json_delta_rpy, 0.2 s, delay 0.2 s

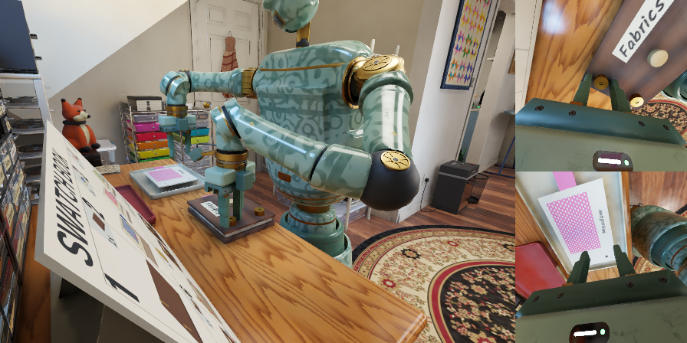R 402 -257 110, 0 1 -100, -100 0 0, 44. L 447 136 47, 2 0 -100, -95 -31 -2, 33. Base. Camera 714 567 317, -59 -75 -31, -79 61 2

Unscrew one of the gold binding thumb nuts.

{"left": {"position": {"x": -0.1, "y": -0.1, "z": -0.4}, "rotation": {"roll": 0.4, "pitch": 0.0, "yaw": -22.8}}}
